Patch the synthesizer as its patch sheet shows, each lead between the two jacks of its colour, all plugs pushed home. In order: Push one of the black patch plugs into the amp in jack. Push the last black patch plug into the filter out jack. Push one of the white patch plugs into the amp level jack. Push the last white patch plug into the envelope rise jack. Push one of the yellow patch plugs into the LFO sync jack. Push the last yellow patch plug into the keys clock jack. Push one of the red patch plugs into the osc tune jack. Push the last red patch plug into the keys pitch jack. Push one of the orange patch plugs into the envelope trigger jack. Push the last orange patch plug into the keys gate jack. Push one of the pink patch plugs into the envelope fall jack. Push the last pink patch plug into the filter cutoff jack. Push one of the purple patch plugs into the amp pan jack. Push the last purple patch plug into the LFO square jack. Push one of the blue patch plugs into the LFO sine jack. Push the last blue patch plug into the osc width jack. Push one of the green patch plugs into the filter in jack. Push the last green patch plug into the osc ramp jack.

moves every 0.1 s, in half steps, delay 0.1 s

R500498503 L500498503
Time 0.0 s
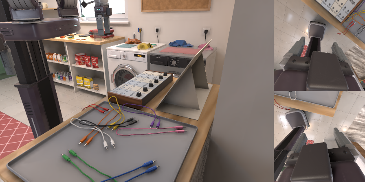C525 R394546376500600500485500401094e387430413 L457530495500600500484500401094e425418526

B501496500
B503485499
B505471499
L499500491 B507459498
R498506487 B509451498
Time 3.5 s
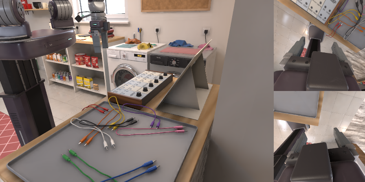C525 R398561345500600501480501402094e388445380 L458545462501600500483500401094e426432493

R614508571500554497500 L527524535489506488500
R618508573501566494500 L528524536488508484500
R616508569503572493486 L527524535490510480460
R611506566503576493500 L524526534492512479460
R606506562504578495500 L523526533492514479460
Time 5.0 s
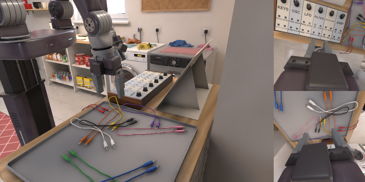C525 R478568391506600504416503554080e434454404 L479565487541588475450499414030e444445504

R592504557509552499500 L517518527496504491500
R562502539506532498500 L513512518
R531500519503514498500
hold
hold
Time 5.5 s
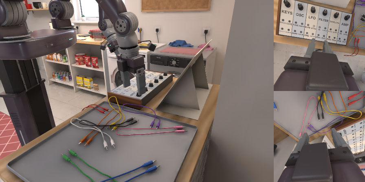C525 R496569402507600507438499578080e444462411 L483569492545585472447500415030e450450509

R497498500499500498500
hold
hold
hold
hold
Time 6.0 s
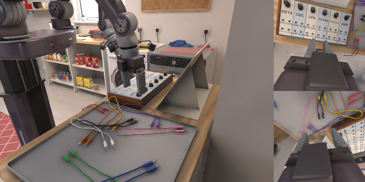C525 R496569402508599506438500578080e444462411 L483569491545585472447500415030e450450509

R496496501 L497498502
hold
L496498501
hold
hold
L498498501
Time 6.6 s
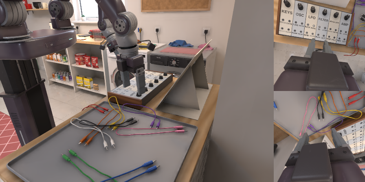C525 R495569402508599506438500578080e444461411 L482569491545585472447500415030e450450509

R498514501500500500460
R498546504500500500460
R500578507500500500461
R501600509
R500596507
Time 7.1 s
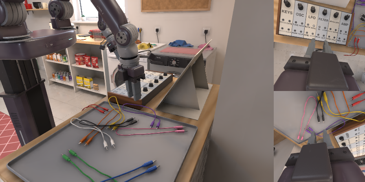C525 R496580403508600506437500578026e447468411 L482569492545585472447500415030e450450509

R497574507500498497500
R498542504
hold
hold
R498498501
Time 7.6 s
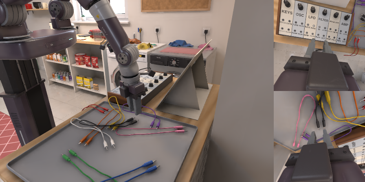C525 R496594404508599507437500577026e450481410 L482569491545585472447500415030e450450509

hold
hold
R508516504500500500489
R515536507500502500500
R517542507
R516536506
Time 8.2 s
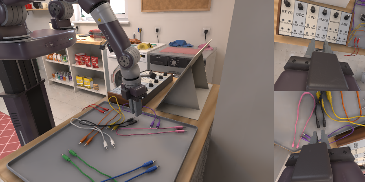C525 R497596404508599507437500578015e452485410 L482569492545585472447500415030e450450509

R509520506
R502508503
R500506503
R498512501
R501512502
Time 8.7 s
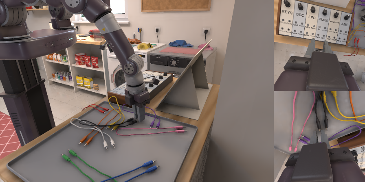C525 R500603405508599507437500578015e453492411 L482569492545585472447500415030e450450509

R500510500
R498508501
R497508500
hold
hold
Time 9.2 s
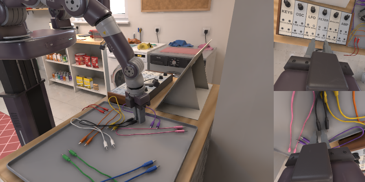C525 R501606405508599507437500578016e453494411 L482569492545585472447500415030e450450509

hold
hold
R498502501
R500496503
hold
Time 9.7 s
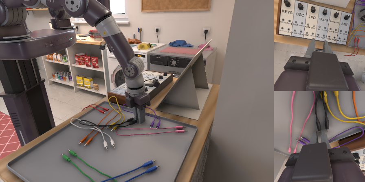C525 R501606405508599507438500578016e453494411 L482569492545585472447500415030e450450509

R498496501500500500485
R493496505
R493496507
R495498506
R497498502
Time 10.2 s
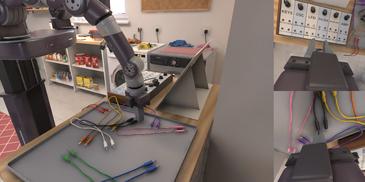C525 R500605406508599507438500578002e453493412 L482569492545585472447500415030e450450509

hold
hold
hold
R491462501 L494494485
R484426502499496498500 L491492467
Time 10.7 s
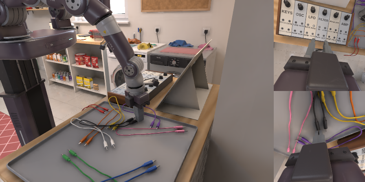C525 R500605406508599507437500578002e453493412 L482569491545585472447500415030e450450509

R481414501490478493500 L489488454
R480430502483456487500 L487486448499500498500
R481446504477440482500 L486486443499504498500
R483458504474434481500 L486488443498508497500
R483466504474436477500 L488488442496512498500
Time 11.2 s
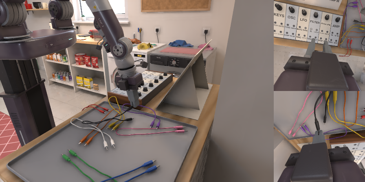C525 R496587407519598498417517552002e449474414 L480566478545585472446500416030e445448500

R483468504473438473500 L488486442496514498500
R481470504471440469500e481466504 L488486442496516498500e489496488
R478470504468440469500 L486486443495516496500
R478474504466440473500 L486486443497516495500
R476478505465440478500 L486486443497516495500
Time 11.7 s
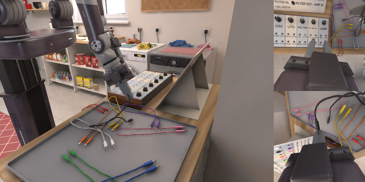C525 R491580407546588491411546493002e443464417 L477563463543582463436499423030e440447493

R476482505466438483500 L488486442495518496500
R475484506467436484500 L485486442496518498500
R472486505468436483500 L485486442496518498500
R472484505470436482500 L486486443495518496500
R469486505470436479500 L486486443495516496500
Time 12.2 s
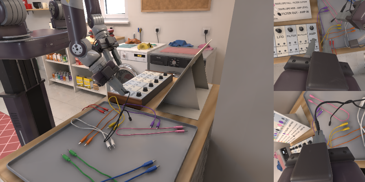C525 R486576408562578496436548440002e438463413 L474560449540580456426500433030e436447488

R466488507471436477500 L488486442495516496500
R463490507473438473500 L486486443496516498500
R461490508475438469500 L488486445496514498500
R459490508479440461500 L488486445498512497500
R456490507482444454500 L487486448498510497500
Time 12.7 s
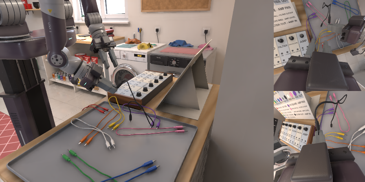C525 R476573409576562519497533406002e431467400 L471557433535577447417500444030e433447483

R451490508486448449500 L490488458
R450492509488454445500 L491492474
R444494511492460437500 L495494489
R441496510496468436500
R444500508498482452500
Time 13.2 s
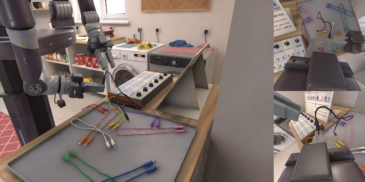C525 R463571411584526548547510412002e419485380 L469555424534577446415500447030e431447479

R454502508499496471500
R473502507 L500498503
hold
hold
hold
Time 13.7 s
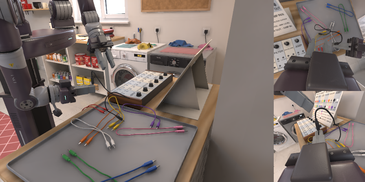C525 R456571412585511552552500415002e410498374 L469555425534577446415500447030e431447479

hold
hold
hold
hold
L498498504
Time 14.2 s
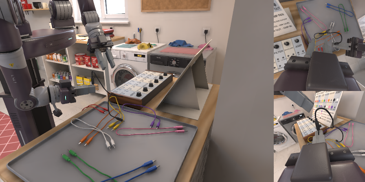C525 R456572412585511552552500415002e410497374 L469555424534577446415500447030e431447479

R498498504 L499498506
hold
hold
hold
hold
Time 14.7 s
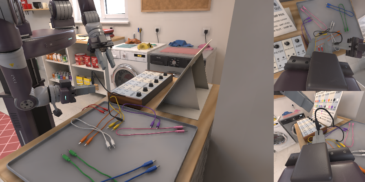C525 R456572412585511552552500415002e410497374 L469555425534577446415500447030e431447479

hold
L477498489
L455498475
L436498465
L432500463498502501500
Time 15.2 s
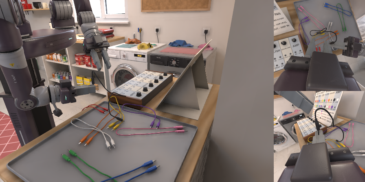C525 R456572412585511552552500415002e410497374 L464555421534577446415500447030e428447478

L442500468
L460498479
L480498492500500500500
hold
hold
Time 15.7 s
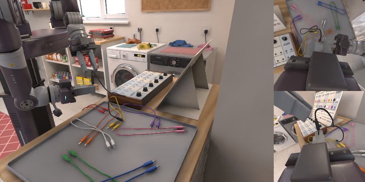C525 R456572412585511552552500415002e410497374 L453555415534577445415500448030e420447473

hold
L506526478500500500495
L514552458
L514548461
L508524480
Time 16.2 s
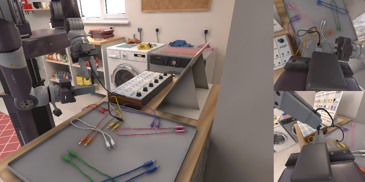C525 R456571412585511551552500414002e410497374 L455562410534577446415500448025e422453469

L502506496
L498500504497500500475
R498498504
hold
hold
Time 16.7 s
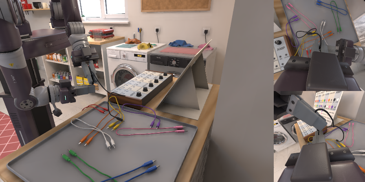C525 R456572412585511552552500415002e410497374 L456564408534576445415500448010e423457467

R501498502500500500513
hold
hold
hold
R494496499500502500500 L502498503
R475490486500518503500 L513496511
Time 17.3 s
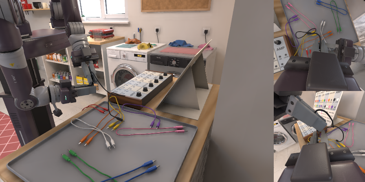C525 R456572412585511552552500415015e410497374 L456564408534576445415500448010e423457466

R463484472499536513500 L525494521
R491478477501536536500 L533492533500496500500
R533478494504528556500 L537492542502492499500
R560480509508528566500 L541496547500490500500
R565486515512536565500 L541498550500488500500
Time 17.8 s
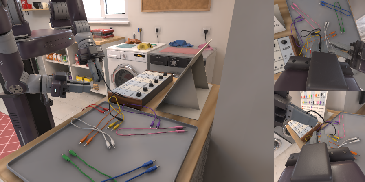C525 R453568407591526533532508406015e409483377 L461563412534577446416500446010e427455470

R561488513520548555500 L538498549499484498500
R554486510523556543500 L535496549500484497500
R546486509528560532500 L531498549502482499500
R541488510532564524540 L532500551500482500500
R539490509536564519540 L534498552499482498500
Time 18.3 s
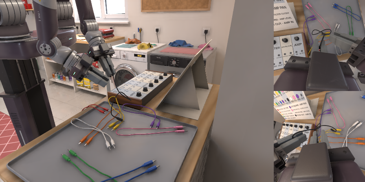C525 R470565410575566506479532408015e428458405 L473563426542577451424500435010e432454475

R537490508538564515538 L536498553499482498500
R535490507538564512500 L533498553500480500500
R532492507540562511500 L532500551500480500500
R532492507543560511500 L532504551502482499500
R532492507543558516500 L531510549502482499500
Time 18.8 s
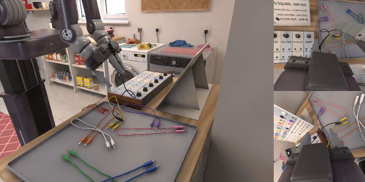C525 R480563412564576491431552450065e431450419 L482563439549576458435499424010e436453480

R532490507541558522500 L527520547500482500500
R533490508540556528500e501488509 L521530544499482498500e530524498
R534490510538556529500e514496502 L511540536499484498500e518516494
R535490507535560529500e523504498 L501548526500486497500
R535492507533562528500 L496552515500488497500
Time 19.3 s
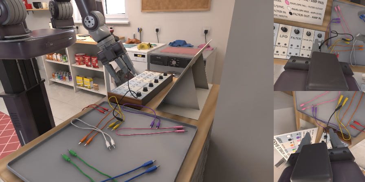C525 R489561414542591493410542512065e433447422 L488569450555576466448500415010e443458481

R536490509530562528500 L490552510500490500500
R540490511528564529500e520516498 L489542505e512538479
R540490511524562530500e540540494 L492528503500498500500
R534492510517548524500 L495512503
R525494507512532516500 L497502502
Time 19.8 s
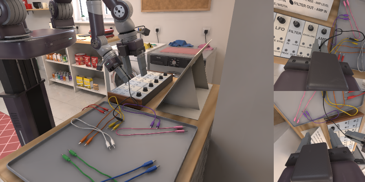C525 R499559416515599503427510567065e441453421 L487581452558576470454500411010e445469477

R512494506506516508500
hold
hold
hold
hold
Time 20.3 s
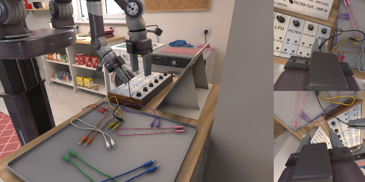C525 R503558417508600506437500578065e445457421 L487582452558576470454500411010e445469476

hold
hold
L500498500
hold
hold
hold
R498498501
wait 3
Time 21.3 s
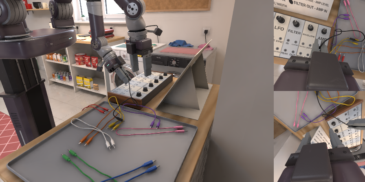C525 R503558417508599506437500578065e445457421 L487582452558576470454500411010e445469476

hold
L498514504
L498528504
L498530504
L500522503
L500518503
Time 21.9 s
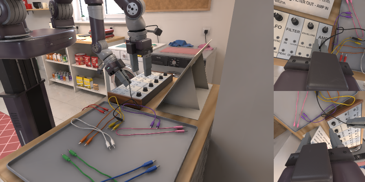C525 R503558417508599506437500578065e445457421 L487586452558576470454500411010e446473476

L498516501
L497510502
hold
hold
L497502502
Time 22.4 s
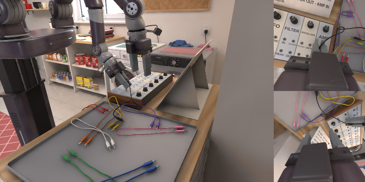C525 R503558417508599506437500578065e445457421 L487589452559575470454500411010e447476475

L497494502
L500492500
L504492499
L503498500
L501504502
